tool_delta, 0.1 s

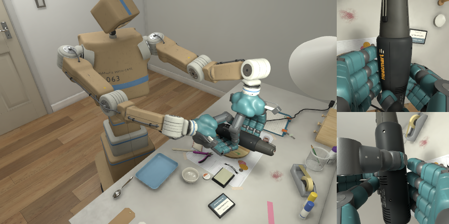R 256 607 683, 90 35 25, -28 92 -27, 52, tips 0 -40 180, 43 37 183, 14 37 183, -14 37 183, -43 37 183. L 293 592 659, -3 99 -16, -70 -13 -70, 57, tips 0 45 180, 43 -38 184, 14 -38 184, -14 -38 184, -43 -37 184. Camera 1605, 0 59 81, 100 0 0

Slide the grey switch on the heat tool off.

R499501500500500500485t500505499i500498500m500498500r500498500l500498500 L500500498500500500485t500472494i500513497m500513497r500513497l500515496
